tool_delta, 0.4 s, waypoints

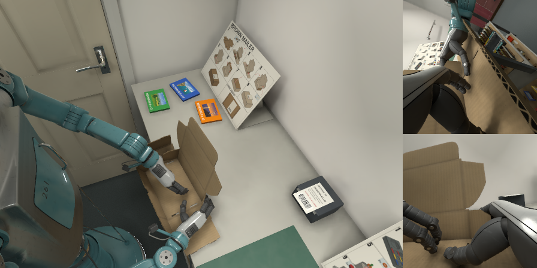R 0 905 384, 3 48 88, 89 -41 19, 62, tips 31 11 124, 19 89 125, 4 85 126. L -77 907 465, 38 89 24, -63 6 78, 84, tips 7 3 123, 19 -96 125, 4 -96 125. Base. Camera 1781, 2 79 61, 100 -2 0

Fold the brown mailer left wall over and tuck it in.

R507499504507498485502t484497500i502497500m500500500 L506507520500503500497t516497502i503500501 B500500500
